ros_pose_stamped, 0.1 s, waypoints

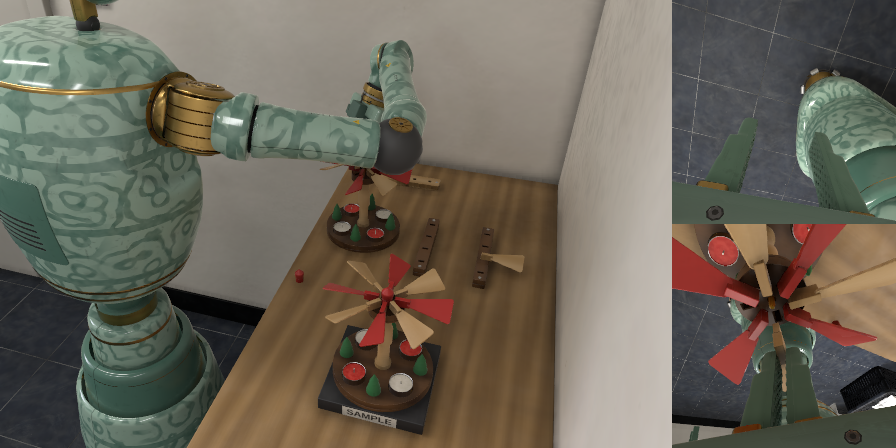R 411 -311 1006, -37 19 -91, -49 -87 2, 6. L 125 380 799, 0 0 -100, 33 -95 0, 44. Base. Camera -535 -897 1631, 67 45 -59, 55 -83 0
right_pose: {position: {x: 0.4108, y: -0.3107, z: 1.0057}, orientation: {x: -0.944, y: 0.252, z: 0.208, w: 0.045}}
right_gripper: {position: 0.0059}
left_pose: {position: {x: 0.1247, y: 0.3795, z: 0.7993}, orientation: {x: -0.986, y: -0.165, z: -0.002, w: 0.001}}
left_gripper: {position: 0.0437}
base: {forward: 0.0000, left: 0.0000, turn_left: 0.000}

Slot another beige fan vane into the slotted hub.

right_pose: {position: {x: 0.4113, y: -0.3127, z: 0.9981}, orientation: {x: -0.945, y: 0.252, z: 0.204, w: 0.043}}
right_gripper: {position: 0.0000}
left_pose: {position: {x: 0.1247, y: 0.3793, z: 0.8003}, orientation: {x: -0.987, y: -0.161, z: -0.003, w: 0.001}}
base: {forward: 0.0000, left: -0.0001, turn_left: 0.000}
